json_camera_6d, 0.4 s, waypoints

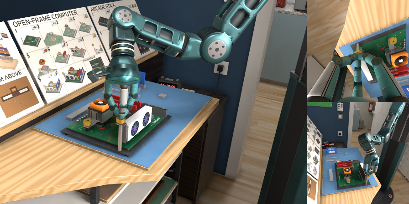R -89 27 930, -8 91 41, -19 -42 89, 0, tips 0 -8 153, 7 4 153, -7 4 153. Base. Camera 563, 7 -91 -41
{"arm": {"position": [-0.089, 0.027, 0.930], "rotation": [-0.978, 0.011, -0.207, -0.192, -0.416, 0.889], "gripper": 0.000, "thumb": [0.000, -0.008, 0.153], "index": [0.007, 0.004, 0.153], "middle": [-0.007, 0.004, 0.153]}, "base": [0.000, 0.000, 0.000]}

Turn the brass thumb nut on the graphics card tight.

{"arm": {"position": [-0.090, 0.043, 0.937], "rotation": [-0.992, -0.024, -0.126, -0.105, -0.418, 0.902], "gripper": 0.000, "thumb": [0.000, -0.001, 0.149], "index": [-0.002, -0.001, 0.148], "middle": [0.002, -0.001, 0.148]}, "base": [0.000, 0.000, 0.000]}
